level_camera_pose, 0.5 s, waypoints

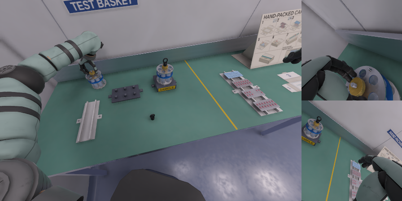R 259 140 120, 0 100 0, 25 0 97, 81, tips 13 -31 89, 18 110 90, 3 110 91. L -380 361 504, 0 100 0, 100 0 -2, 40, tips 13 -13 105, 20 -66 106, 5 -65 106. Base. Camera 463, -5 80 60, 100 6 0
R565535280500600500525500597081t500500500i500500500m500500500 L405590376500600500600500498040t500500500i500500500m500500500 B500500500

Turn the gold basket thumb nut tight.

L405590376500600500600500498012t500491500i500510499m500509499
